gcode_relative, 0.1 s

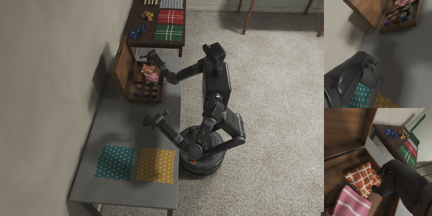R 552 -506 887, 0 0 -100, 34 -94 0, 21, tips 15 22 124, 15 72 125, 6 44 74, -10 41 65, -21 39 59. L 458 252 951, 0 0 -100, -71 71 0, 22, tips 15 -21 125, 15 -72 126, 7 -44 74, -10 -40 66, -21 -39 59. Base. Camera 288 1175 2336, 6 -62 -78, -100 -7 -2

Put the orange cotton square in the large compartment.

T1 G91 G1 X1.7 Y-0.1 Z0.4 A0.0 B0.1 C2.2 S21.2
T2 G91 G1 X0.0 Y0.0 Z0.0 A0.0 B0.0 C0.0 S22.0
